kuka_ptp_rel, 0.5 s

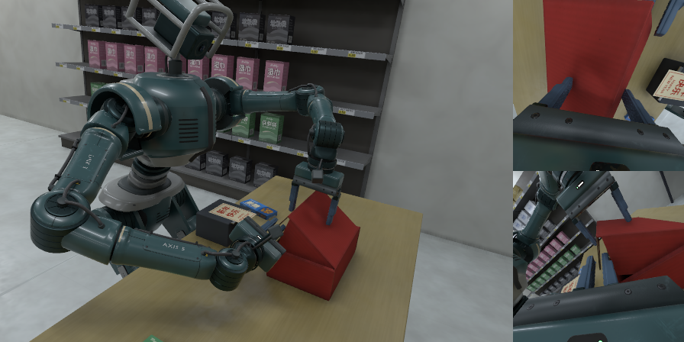R joints 52 59 -75 95 -10 54 -82, 438 -120 134, 2 100 -1, 89 -2 -45, 14. L joints 100 7 -102 75 -74 84 155, 484 -12 141, -6 1 -100, -100 1 6, 91. Torso joints 315. Base. Camera 710 -808 534, -41 84 -34, 88 47 9

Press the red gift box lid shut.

R: PTP_REL {A1 -0.70, A2 5.86, A3 0.55, A4 -0.21, A5 0.72, A6 4.30, A7 2.85}
R: GRIP(28.1)
L: PTP_REL {A1 0.50, A2 0.41, A3 -0.81, A4 2.11, A5 -2.49, A6 -2.24, A7 1.80}
L: GRIP(90.2)
